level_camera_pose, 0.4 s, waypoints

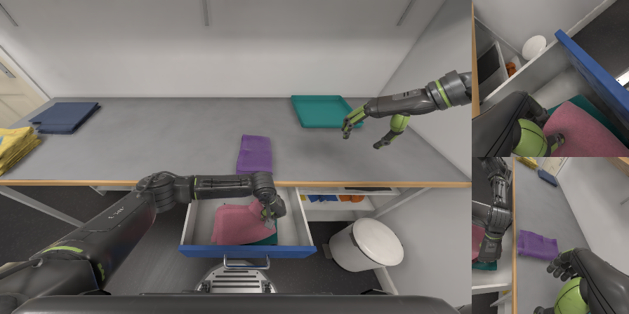R 335 282 311, -1 100 0, -82 -1 58, 57, tips 15 11 124, 21 83 125, 4 83 125, -12 83 122, -27 85 109. L 120 622 229, -30 95 0, -95 -30 -1, 1, tips 22 -32 124, 21 -51 126, 4 -46 125, -13 -47 122, -27 -49 109. Base. Head 0 49. Camera 1353, 0 75 66, 100 0 0
R584571328499600500418499558057t500500500i500500500m500500500r500500500l500500500 L530655307470595500405470499001t500500500i500500500m500500500r500500500l500500500 B500500500 E500500

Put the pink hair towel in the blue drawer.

L532661307469595500405469499000t500457477i496527486m501511493
